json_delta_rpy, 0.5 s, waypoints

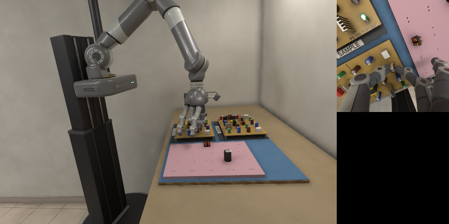R 536 22 74, -2 -7 -100, -21 -97 7, 12, tips 0 -19 176, 30 105 171, 0 17 178, -30 106 171. Base. Camera 780 -785 381, -42 87 -26, 91 40 -10

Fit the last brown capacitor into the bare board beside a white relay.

{"arm": {"position": {"x": -0.1, "y": 0.0, "z": -5.0}, "rotation": {"roll": 0.0, "pitch": 0.0, "yaw": 0.1}, "grip": 0.00, "thumb": {"thumb_x": 0.0, "thumb_y": 2.8, "thumb_z": -0.8}, "index": {"index_x": 0.0, "index_y": -0.1, "index_z": 0.0}, "middle": {"middle_x": 0.0, "middle_y": -5.2, "middle_z": -1.7}, "ring": {"ring_x": 0.0, "ring_y": -0.1, "ring_z": 0.1}}}
